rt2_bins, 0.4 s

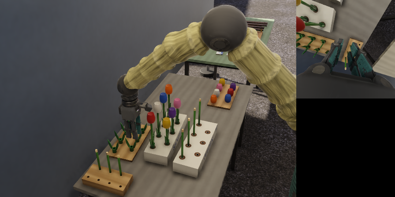R 697 -419 258, -1 0 -100, 37 93 -1, 25. Base. Camera 619 574 1043, 1 -85 -53, -100 3 -5

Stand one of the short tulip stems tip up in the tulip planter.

0 180 140 105 130 128 124 199 128 128 128
